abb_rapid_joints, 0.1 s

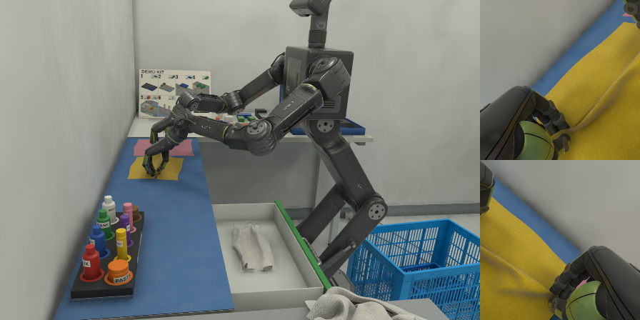R joints 47 23 -52 86 23 -70 43, 595 -109 845, 5 1 -100, 99 9 5, 0, tips 15 39 123, 20 54 125, 4 54 125, -13 50 122, -27 51 109. L joints 52 20 -63 76 28 -62 41, 605 70 814, 3 0 -100, -98 20 -2, 1, tips 16 -42 122, 21 -57 124, 4 -58 124, -13 -55 121, -27 -57 109. Torso joints 430. Base. Camera 558 1432 1321, -18 -93 -32, -98 17 5
T_ROB_R: MoveAbsJ [46.8,23.4,-52.4,86.4,23.0,-70.3,42.6], vmax, fine, tool0;
T_ROB_R: g_MoveTo 0.0;
T_ROB_R: Set_thumb [15.5,39.1,123.2];
T_ROB_R: Set_index [20.3,53.8,125.0];
T_ROB_R: Set_middle [3.6,54.3,125.1];
T_ROB_R: Set_ring [-12.6,49.8,122.0];
T_ROB_R: Set_little [-27.2,51.4,109.0];
T_ROB_L: MoveAbsJ [52.3,19.6,-62.7,76.0,28.5,-61.6,41.0], vmax, fine, tool0;
T_ROB_L: g_MoveTo 0.5;
T_ROB_L: Set_thumb [16.1,-42.2,121.6];
T_ROB_L: Set_index [21.2,-57.2,124.2];
T_ROB_L: Set_middle [4.1,-58.2,124.2];
T_ROB_L: Set_ring [-12.6,-55.3,121.4];
T_ROB_L: Set_little [-27.5,-57.2,109.1];
Set_torso [430.0];
Set_base [0.0,0.0,0.0];

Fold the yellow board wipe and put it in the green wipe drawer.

T_ROB_R: MoveAbsJ [47.0,23.4,-52.3,86.6,23.1,-70.7,42.6], vmax, fine, tool0;
T_ROB_R: Set_thumb [15.8,45.5,121.1];
T_ROB_R: Set_index [20.1,50.3,123.8];
T_ROB_R: Set_middle [3.7,52.9,124.5];
T_ROB_R: Set_ring [-12.6,50.6,122.0];
T_ROB_R: Set_little [-27.1,51.4,109.0];
T_ROB_L: MoveAbsJ [52.6,19.9,-62.5,76.6,28.8,-62.1,40.9], vmax, fine, tool0;
T_ROB_L: g_MoveTo 0.0;
T_ROB_L: Set_thumb [16.1,-44.6,120.7];
T_ROB_L: Set_index [21.0,-54.6,123.3];
T_ROB_L: Set_middle [4.1,-57.9,124.0];
T_ROB_L: Set_ring [-12.6,-55.8,121.4];
T_ROB_L: Set_little [-27.3,-57.9,109.1];
Set_base [-0.1,0.1,0.0];
